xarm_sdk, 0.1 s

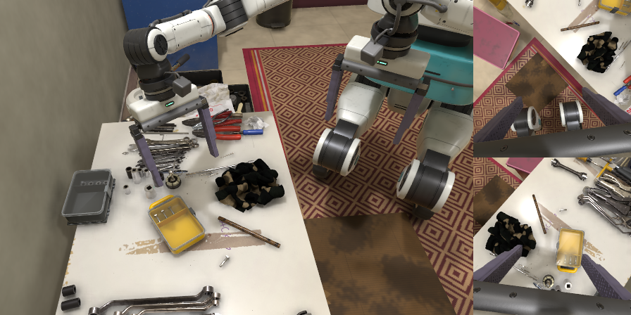R 573 -360 156, 10 29 -95, 92 -39 -3, 128. L 368 -60 251, 0 0 -100, 0 -100 0, 128. Camera 951 -2 707, -59 -36 -72, -52 86 -1
right.set_servo_cartesian([572.9, -359.6, 155.7, -178.4, -17.7, 66.3])
right.set_gripper_position(850)
left.set_servo_cartesian([367.6, -60.1, 250.6, 180.0, 0.0, 0.0])
left.set_gripper_position(850)

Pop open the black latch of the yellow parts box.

right.set_servo_cartesian([588.8, -357.0, 137.7, -178.4, -17.7, 66.3])
right.set_gripper_position(584)
left.set_servo_cartesian([367.7, -60.2, 250.5, 180.0, 0.0, 0.0])
